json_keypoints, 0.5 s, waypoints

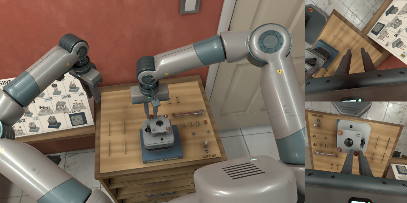R 494 127 239, 0 0 -100, 0 100 0, 17. L 585 348 284, 0 0 -100, 69 73 0, 32. Base. Camera -5 151 1017, 59 -4 -81, -12 -99 -4
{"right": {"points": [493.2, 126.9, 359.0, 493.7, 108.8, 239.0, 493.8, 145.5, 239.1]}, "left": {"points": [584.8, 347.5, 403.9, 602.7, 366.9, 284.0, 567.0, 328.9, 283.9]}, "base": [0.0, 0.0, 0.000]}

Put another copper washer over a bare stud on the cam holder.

{"right": {"points": [494.2, 127.8, 346.1, 494.1, 112.1, 226.1, 493.9, 142.9, 226.0]}, "left": {"points": [584.9, 347.5, 403.8, 602.7, 366.9, 283.9, 567.0, 328.9, 283.8]}, "base": [-0.4, -0.7, 0.000]}
